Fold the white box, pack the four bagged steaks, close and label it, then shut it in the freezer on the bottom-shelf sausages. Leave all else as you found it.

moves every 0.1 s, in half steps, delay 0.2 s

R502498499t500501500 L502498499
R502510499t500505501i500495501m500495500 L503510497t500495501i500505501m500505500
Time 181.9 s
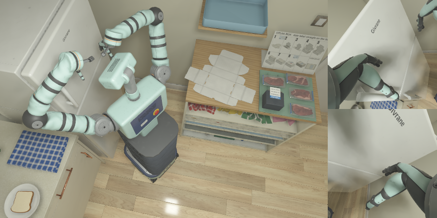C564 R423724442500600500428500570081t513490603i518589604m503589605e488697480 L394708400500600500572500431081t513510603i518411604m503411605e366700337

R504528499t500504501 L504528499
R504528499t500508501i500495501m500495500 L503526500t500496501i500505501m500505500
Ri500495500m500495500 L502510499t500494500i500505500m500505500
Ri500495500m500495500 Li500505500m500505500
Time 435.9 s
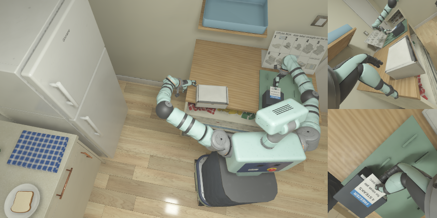C564 R695822445480547414510588546000t513532604i518542605m504542606e713776399 L541808438524597510412526461080t513507604i518415605m503414605e500738362

Rt505531481
Rt505531481i497480488m503487492
R503490500498500501500t505530482
R503478503m502486492
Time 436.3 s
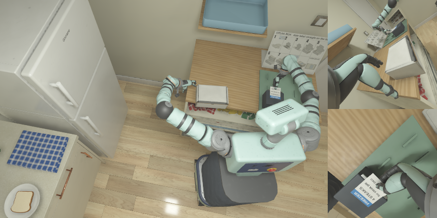C564 R695822445480547414510588546000t513535603i517541604m503542605e714776399 L541808437524597510412526461080t513507604i518415605m503414605e500738362

R502462506497500500500t504530482
R502448506
R502436506
R503430503503500500500
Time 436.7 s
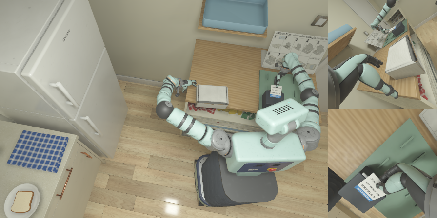C564 R695815447480545413510589544000t513535603i518542604m503541605e711771401 L541808438524597510412526461080t513507604i518415605m503414605e500738362

R501436502
R503448500502500499500
R502470499
hold
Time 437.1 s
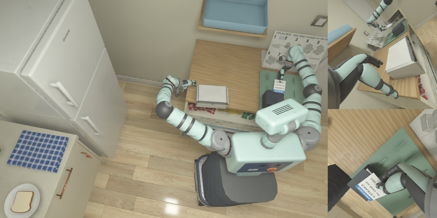C564 R695802448480546414511589545000t513535603i518542604m503541605e711762402 L541808437524597510412526461080t513507604i518415605m503414605e500738362

hold
hold
hold
hold
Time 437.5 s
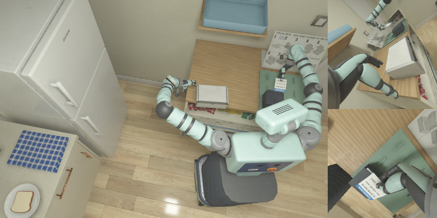C564 R695801448480546414511589545000t513535603i518542604m503541605e710761402 L541808438524597510412526461080t513507604i518415605m503414605e500738362

R500496494
hold
R500498494
hold
Rt504529483m501486491
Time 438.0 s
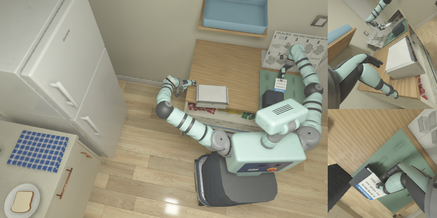C564 R695801448480546414511589545000t513535603i518542604m503541605e711761401 L541808438524597510412526461080t513507604i518415605m503414605e500738362

hold
R492496494501496502500
R476496494501486502500e487490503
R459496492503476500500e479484510
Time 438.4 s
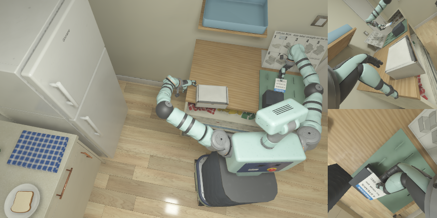C564 R695801448481546414510589545000t513535603i518542604m504541605e711761401 L541808438524597510412526461080t513507604i518415605m503414605e500738362

R446496488503466500500e475488511
R437496488503462500500
R437496488503462500500
R439496486503462500500e465494514
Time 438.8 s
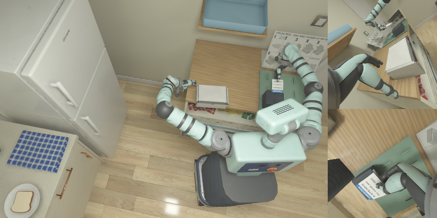C564 R686801446499548412500588548000t513535603i518542604m504541605e707758403 L541808437524597510412526461080t513507604i518415605m503414605e500738362

R440496488501462502500e459494514
R443496488501464502500e458494512
R443496488504464502500t503529483m501485490e459492514
R444496487503464503500
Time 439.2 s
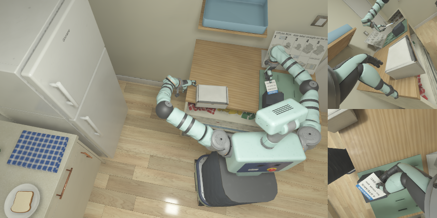C564 R673801444525549416486587547000t513535603i518542604m504541605e700757405 L541808438524597510412526461080t513507604i518415605m503414605e500738362

R446496486501464502500
R446496486501464502500
R447498487503464503500
R447496487503462503500e457496505
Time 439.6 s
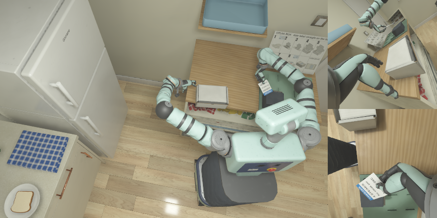C564 R660800442547551428472586542000t513535603i518542604m503541605e692756407 L541808438524597510412526461080t513507604i518415605m503414605e500738362

R447496487503462503500
R446496486503462503500
R447498484503462503500
R451498486501462502500e456502501
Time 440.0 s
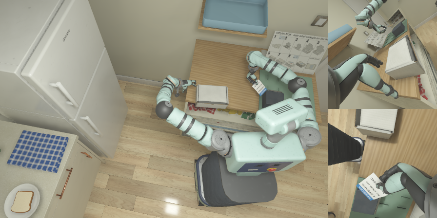C564 R648800440565553445459585534000t513535603i518542604m503541605e683756408 L541808437524597510412526461080t513507604i518415605m503414605e500738362

R453498488501462502500e459502498
R451498486501462504500e462506498
R453498485501462504500e462512498
R454498486501462502500
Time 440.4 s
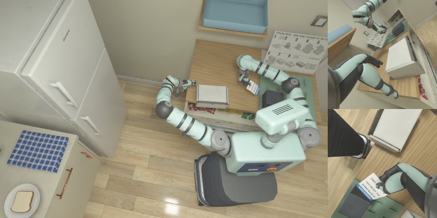C564 R637800438577554467450584521000t513535603i518542604m503541605e675756407 L541808438524597510412526461080t513507604i518415605m503414605e500738362

R456500485501462502500
R457500484501462502500e465504496
R460498487501462502500e465500496
R460498487500462500500e465502493
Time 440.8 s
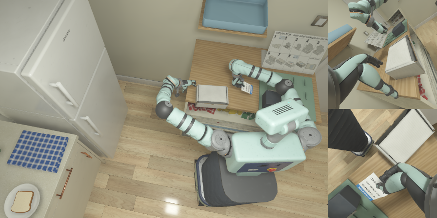C564 R626801436582556491444583505000t513535603i518542604m503541605e667758406 L541808438524597510412526461080t513507604i518415605m503414605e500738363

R460498487500462500500e467500492
R460500487500462500500
R463500487498462501500
R466500487500462503500
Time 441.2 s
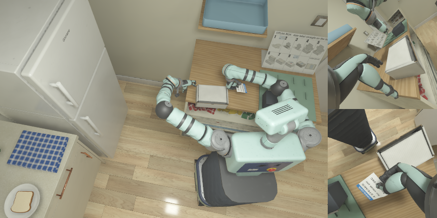C564 R617801434581556516445583489000t513535603i518542604m503541605e660758405 L541808438524597510412526461080t513507604i518415605m503414605e500738362

R468500487501464502500e479502494
R468500487500464500500e478500493
R467500489500462500500t502528484m502485490
R468502487501462502500
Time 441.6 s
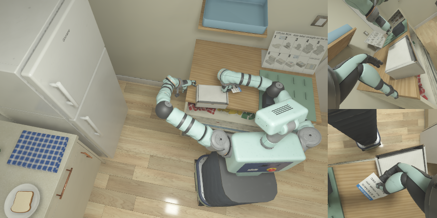C564 R608802433573556538450583474000t513535603i518542604m503541605e655759403 L541808438524597510412526461080t513507604i518415605m503414605e500738363

R473500489501464502500
R475500489500462500500
R477500491500462500500
R475502489500462500500
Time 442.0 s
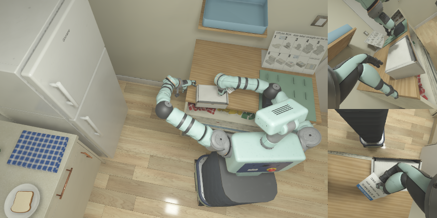C564 R600803431559556558460583460000t513535603i518542604m503541605e653763402 L541808438524597510412526461080t513507604i518415605m503414605e500738363

R477500488500462500500
R481500490500462500500
R484500493501462502500m502484489e503510500
R486502493501462502500
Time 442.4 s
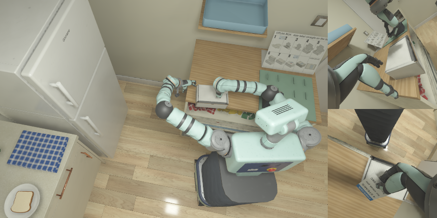C564 R594803430539556573473583450000t513535603i518542604m503541605e652767402 L541808438524597510412526461080t513507604i518415605m503414605e500738363

R489502493500462500500
R490500495500466500500
R492500494500472500500
R496498495500482500500
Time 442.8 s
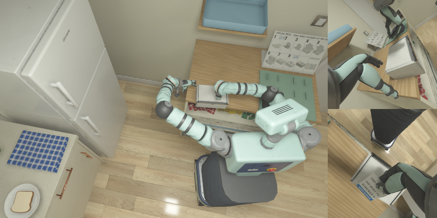C564 R590804429516556581489583445000t513535603i518542604m503540605e654770402 L541808438524597510412526461080t513507604i518415605m503414605e500738363

R500498497500492500500
hold
hold
hold
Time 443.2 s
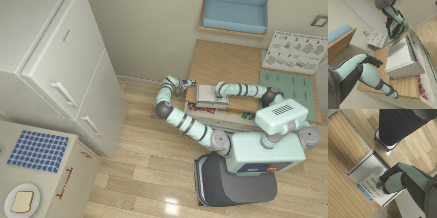C564 R588805429507556582495583444000t513535603i518542604m503540605e654772402 L541808438524597510412526461080t513507604i518415605m503414605e500738363

hold
hold
R503496500
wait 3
R505508496500498497500 L517498501502504499500t500495500i500503500m501506500
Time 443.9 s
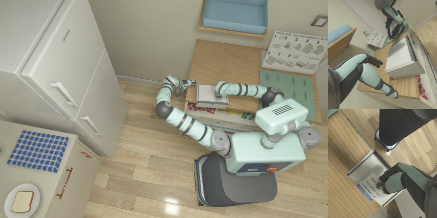C564 R588805429507556582495583444000t513535603i518542604m503540605e654772402 L541808438524597510412526461080t513507604i518415605m503414605e500738363

R505522496499496493500 L535498507502510499500
R504534499499494490500 L550498513502516496500i500503500
R504540499498494488500 L561500516500520494500t500496500i500503500m500506501
R503536497499496493500 L564500517502520496500t500495500i500504500m500506501
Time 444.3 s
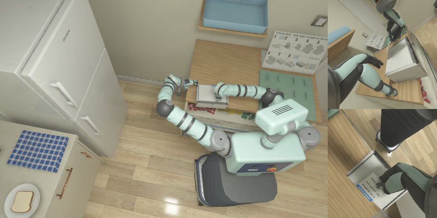C564 R589810429508556582501583444000t513535603i518542604m503540605e654774401 L547808439526596509410528467071t513502605i518418606m504420605e502739367

R502524496500498497500 L563500515503520495500m500505500
R502516493 L565498515502522493500t500496500i500503500m500505500
R502510493 L567500514500520494500t500496500i500503500m500505500
R503504495 L572504510502516496500t500496500i500503500m500505500
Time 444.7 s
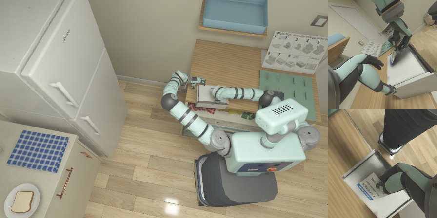C564 R589816429508556582505582443000t513535603i518542604m503540605e653778400 L561809444532595505407532483061t513497605i518422606m504426605e509742378

L579508504503512497500t500496500i500503500m500505500
L589516493502506499500t500496500i500503500m500505500
Rt501528485m502484488 L592524488t500496500i500503500m500505500
L573530488t500496500i500503500m500505500
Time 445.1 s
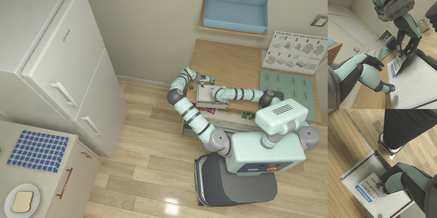C564 R589817429508556582505582443000t513535603i518542604m503540605e653778400 L579812445534594502406534492052t513493605i518426606m504432605e516745386

L549530490t500496500i500503500m500505500
R500498497 L528528492t500496500i500503500m500505500
L512522495t500496500i500504500m500505500
L505514496t500496500i500504500m500505500
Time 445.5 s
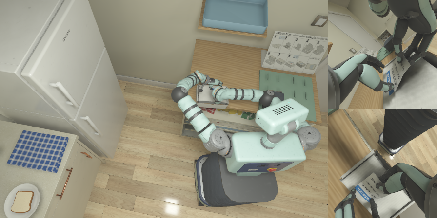C564 R589818429508556582505582443000t513534603i518542604m503540605e653779400 L591819444534594502406534492043t513489605i518429606m504438605e520749390

L503514497t499496500i500504500m500505500
L504514499t500496500i500505500m500505500
Li500505500m500505500
Rt501530483i498481489 Lt500497501i500506500m500505500
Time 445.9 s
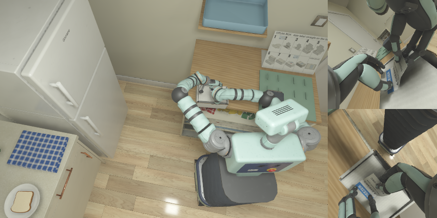C564 R589818428508556582505582443000t513534604i518541604m503540605e653779400 L590820444533594503406533492033t513484604i517434606m504443605e521749391

Lt500497501i500506500m500505500
Li500507500m500506500
Lt499498501i500507500m500506500
Lt499497501i500507500m500506500
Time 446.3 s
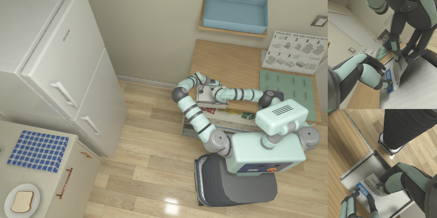C564 R589818428508556582505582443000t512534604i517541604m503540605e653779400 L591820444533594503406533492021t514479604i517441606m504449606e521750391

Lt499497500i500507499m500506499
Lt499497500i500507499m500505499
Lt499501500i500506500
Lt499502500
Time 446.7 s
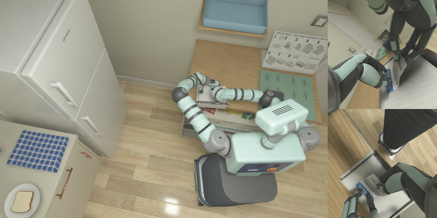C564 R589818429508556582505582443000t512534604i517541604m503540605e653779400 L590821444533594503406534492010t514476604i517449605m504457605e521750391

Li500505500
Li500506500
Lt500494499i500505498m500501499
Lt500493499
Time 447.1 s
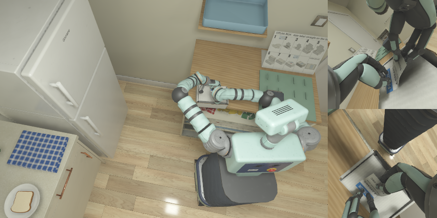C564 R589818429508556582505582443000t512534604i517541604m503540605e653779400 L591821444534594503406534492007t514476604i517455606m504458605e521750391

hold
hold
hold
hold
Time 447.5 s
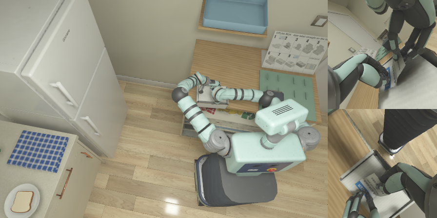C564 R589818429508556582505582443000t512534604i517541604m503540605e653779400 L591821444534594503406534492001t514472603i517458604m504459604e521750391

hold
hold
hold
hold
hold
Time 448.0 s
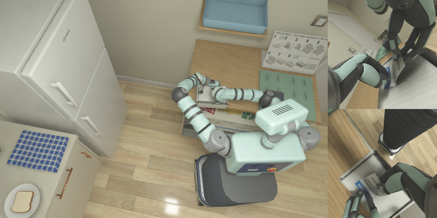C564 R589818429508556582505582443000t512534604i517541604m503540605e653779400 L591821444534594503406534492000t514471603i517458604m504459604e521750391

hold
hold
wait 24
L500502497
L497502497
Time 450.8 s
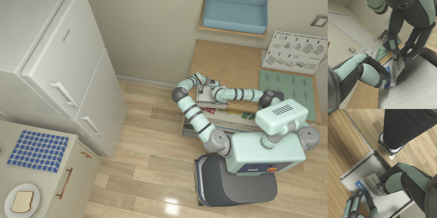C564 R589818429508556582505582443000t512534604i517541604m503540605e653779400 L591821444534594503406534492000t514471603i517458604m504459604e521751391

L494502500
L494500500
hold
L499498498t499500500i500502499m500502500
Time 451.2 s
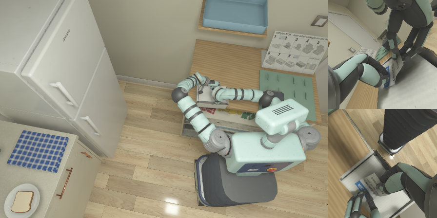C564 R589818429508556582505582443000t512534604i517541604m503540604e653779400 L590822444534594502406534492000t514468602i517458604m504459604e520751391

Lt500499500i500503499
Lt500498500m500502500
Lt500496499i500504499m500502499
L500498497t500495499i499505499
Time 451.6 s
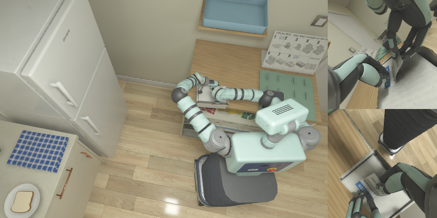C564 R589818429508556582505582443000t512534604i517541604m503540604e653779400 L589822444534594503406534492000t514467602i518458604m504460604e520751390

L499498498500496500500t500494498i499506498m500502499
L499498498500492500500t500493498i499507497
L497498497500492500500t499505502i500499501m500497502
L497500497500494500500t499501502i500500501
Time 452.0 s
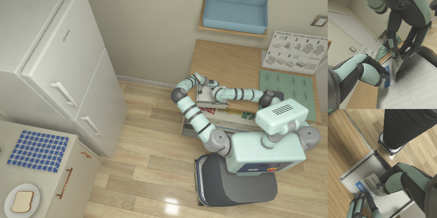C564 R589818429508556582505582443000t512534604i517541604m503540604e653779400 L589822444534594504407534489000t513466602i517459604m504461603e519751390

L500502497500496500500
L502504499t500500502
Lt500500501
Lt499499501
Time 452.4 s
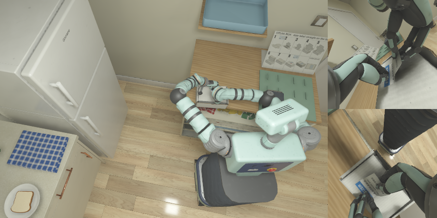C564 R589818429508556582505582443000t512534604i517541604m503540604e653779400 L588822444534594505407534486000t513465603i517456606m504458605e518751389

Lt500498499i500506498m500502499
Lt502484493i499515493m500507496
Rt501519491i499488494m501491494 Lt504473484i498523488m500511494
Rt500503499i500498499m500498499 Lt505469481i497525485m501511493
Rt500499500i500501500m500501500 L503502497t505472482i498526485
Rt500499500i500502500m500501500 Lt505474484i498523487m500508495
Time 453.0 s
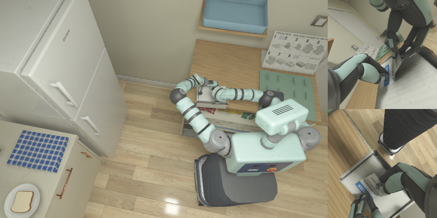C564 R589818429508556582505582443000t512534604i517541604m503540605e653779400 L588822444534594505407534486000t513462603i517458605m504461604e518751389

Rt500498500i500502500m500502500 Lt506474484
Rt500498500i500503500m500502499 Lt506474483i497520488m501509495
Rt500492500i500509500m500511500
Rt500492500i500513500m500512500
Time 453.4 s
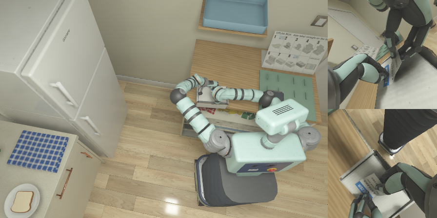C564 R589818429508556582505582443000t513531604i517543604m503543605e653779400 L588822444534594505407534486000t511460602i518461604m503461603e518751389

Rt500494500i500514500
R503496497i501511500
hold
Ri501502501
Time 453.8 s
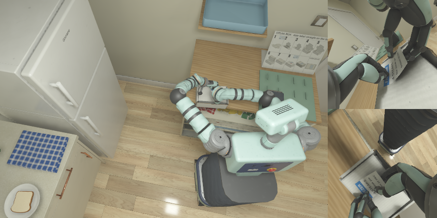C564 R589818429508556582505582443019t512524604i517556604m503554605e653779400 L588822444534594505407535486000t512460602i518461604m504461603e518751389

R503496495i500496501
Ri500495501
R502498493
R502496487m501499500
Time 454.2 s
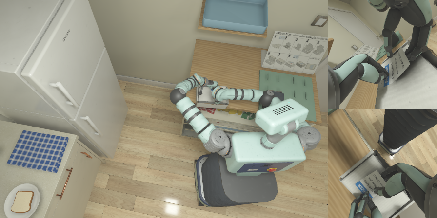C564 R589817428508556582505582443021t513524604i518558605m503555605e653778400 L588822444534594505407534486000t512460602i518461604m504461603e518751389

R500496479i500498500
R498496467
R499494462
R498490457m499500500e494496500
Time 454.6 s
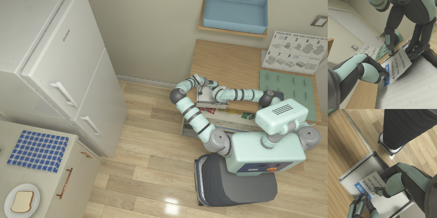C564 R589818425508556582505582443019t513523604i518555606m504555605e653778400 L588822444534594505407534486000t512460602i518461604m504461603e518751389

R502482453500500503500e500492503 Le507496505
R514472451498502510500e520486512 L503498497
R532462452499502517500e544484518 L505498493
R551456454499502527500 L507496484
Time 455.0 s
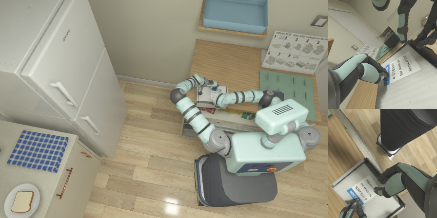C564 R589815416507556582503582443018t513523604i518554606m503554605e654776401 L588822444534594505407535486000t512460602i518461604m504461603e519750389

R564454464497502534500 L511496475
R572458483494504534500 L509496471
R578460505490504532500e608532503 L507496471
R581462518489504533500e614546490 L501498470
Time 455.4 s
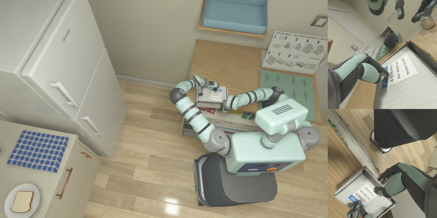C564 R600806407495558581485580442018t513523604i518554606m503554605e673775406 L589822441534594505407534486000t512460602i518461604m504461604e517749388

R575468520491506529500e602544481 L498498467
R553478516493504519500e567530483 L498498467
R528488508496502511500 L498498467
R511494504 L497498469
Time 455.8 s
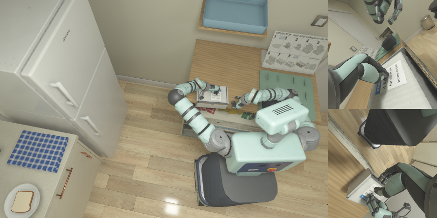C564 R615799411483562577466570437018t513523604i518554606m503554605e693784403 L590822434534594505407534486000t512460602i518461604m504461604e514748385

R503496500 L495496473
L498494479
L498482486
R503498497 L495462494
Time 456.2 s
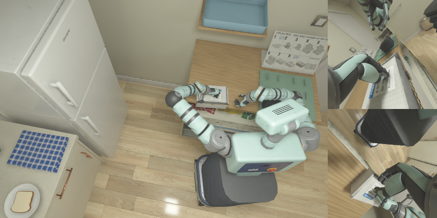C564 R617798412482562576463568436018t513523604i518554606m503554605e695784403 L589822428534594505407534486000t512460602i518461604m504461604e511747382

L480450498501496502500
L452454499500488503500
L426460500498482504500
L408464500498478507500
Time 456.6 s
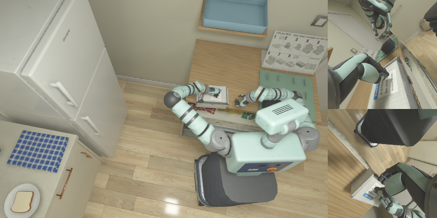C564 R617798412482562576463568436018t513523604i518554606m503554605e695784403 L585814427533594506407534484000t512460602i518461604m504461604e507740375

L399468502498476507500
L400474503497476505500
L403484501498476504500e468502438
L404496498501476502500e467520439
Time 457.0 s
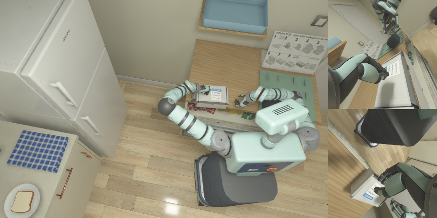C564 R617798412482562576463568436018t513523604i518554606m503554605e695784403 L564807427528595510410530467000t512460602i518461604m504461604e500735361

L408504497502476499500e473524450
L424506497500480497500e482514460
L446504496502486499500e491508477
L477500498e496506493
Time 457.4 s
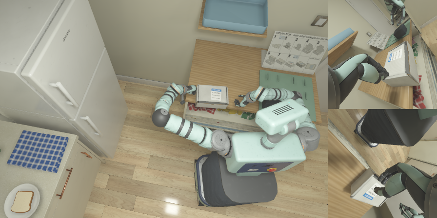C564 R617798412482562576463568436018t513523604i518554606m503554605e695784403 L543807427527595515418531452000t512460602i518461604m504461604e494739348

L497498500
hold
L503496497
hold
